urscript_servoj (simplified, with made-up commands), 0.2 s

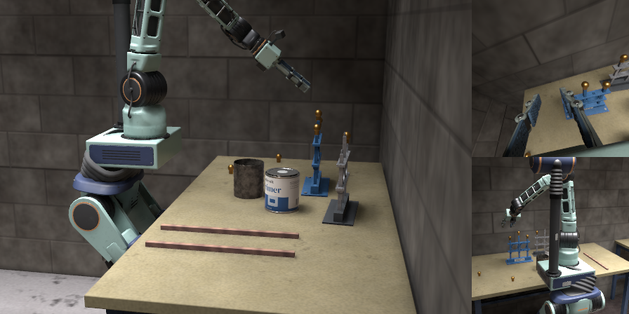R joints 23 4 68 126 102 -31 107, 493 262 323, 76 10 -64, 4 -99 -11, 49. Torso joints 291. Base. Camera 611 -1696 533, -17 96 -23, 98 17 0
servoj([0.3950, 0.0690, 1.1789, 2.2038, 1.7743, -0.5406, 1.8741])
rq_move(165)
set_torso([0.291])
set_base([0.000, 0.000, 0.0000])

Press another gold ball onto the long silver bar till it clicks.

servoj([0.3017, 0.2028, 1.2171, 2.2293, 1.5573, -0.6209, 1.9950])
